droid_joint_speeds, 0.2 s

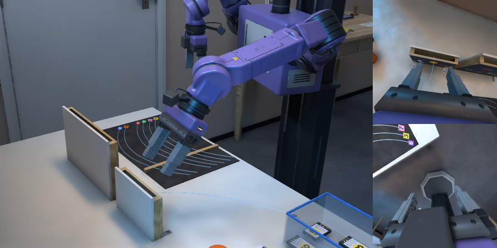R joints 152 12 53 115 -13 -72 86, 358 -9 139, 0 0 -100, 0 -100 0, 94. L joints 139 51 16 65 -36 -47 -160, 658 563 137, 58 8 -81, 28 -95 10, 60. Torso joints 587. Camera 899 1374 613, -32 -85 -42, -94 34 2

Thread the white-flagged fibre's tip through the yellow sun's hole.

[0.00, 0.00, 0.00, 0.00, 0.00, 0.00, 0.00, 0.00, 0.00, 0.00, 0.00, 0.00, 0.00, 0.00, 0.00, 0.36, 0.000]
